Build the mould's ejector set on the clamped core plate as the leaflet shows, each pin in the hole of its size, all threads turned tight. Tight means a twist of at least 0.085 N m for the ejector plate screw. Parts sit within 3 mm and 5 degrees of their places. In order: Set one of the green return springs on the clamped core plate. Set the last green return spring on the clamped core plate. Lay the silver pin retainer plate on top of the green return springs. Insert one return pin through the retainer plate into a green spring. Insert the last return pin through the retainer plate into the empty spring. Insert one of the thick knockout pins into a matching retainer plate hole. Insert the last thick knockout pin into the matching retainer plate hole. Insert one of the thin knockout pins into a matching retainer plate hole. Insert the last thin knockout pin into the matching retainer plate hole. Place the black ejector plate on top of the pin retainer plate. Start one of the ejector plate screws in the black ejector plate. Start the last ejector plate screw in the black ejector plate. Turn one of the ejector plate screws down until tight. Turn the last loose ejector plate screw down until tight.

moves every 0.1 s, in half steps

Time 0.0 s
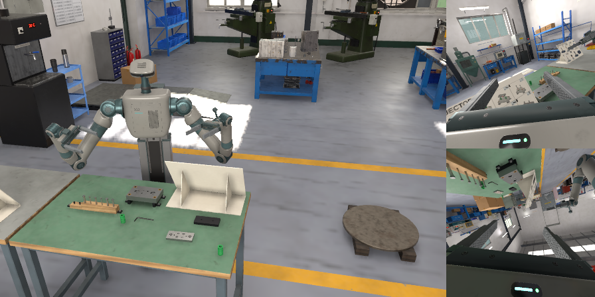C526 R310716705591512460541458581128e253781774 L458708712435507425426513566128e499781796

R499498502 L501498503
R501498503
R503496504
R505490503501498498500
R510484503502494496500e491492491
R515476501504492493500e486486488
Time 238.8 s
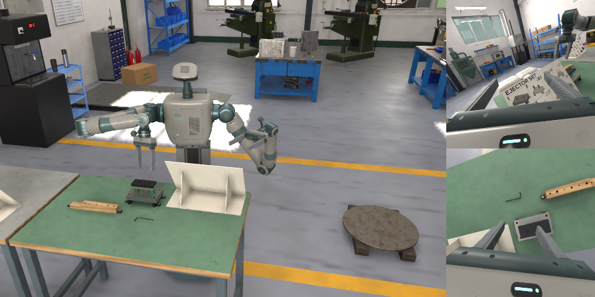C526 R395736663499597476418513556087e314685694 L519708676428507431432513572128e567781756

R503448481482450509503
R502462487488462505500
R502474492491474504500
R500486496
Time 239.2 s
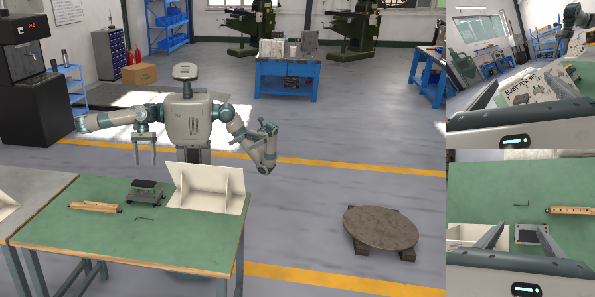C526 R396728660503594467405513530090e312682695 L519708676428507431432513572128e567781756

hold
hold
hold
hold
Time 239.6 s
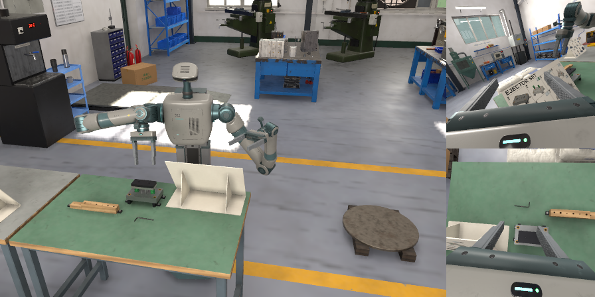C526 R396727659503594466404513526090e312682695 L519708676428507431432513572128e567781756

hold
hold
hold
hold
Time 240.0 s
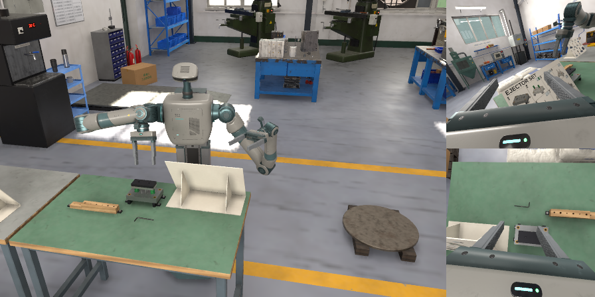C526 R396727659503594466404513526090e312682695 L519708676428507431432513572128e567781756

hold
hold
hold
hold
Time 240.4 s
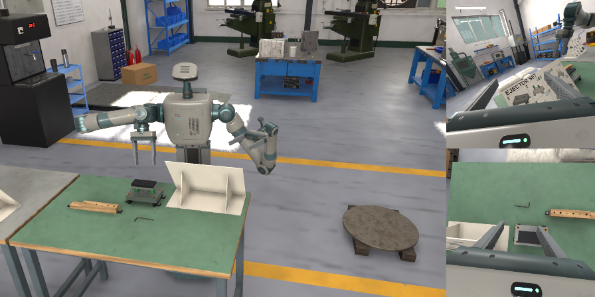C526 R396727659503594466404513526090e312682695 L519708676428507431432513572128e567781756

done
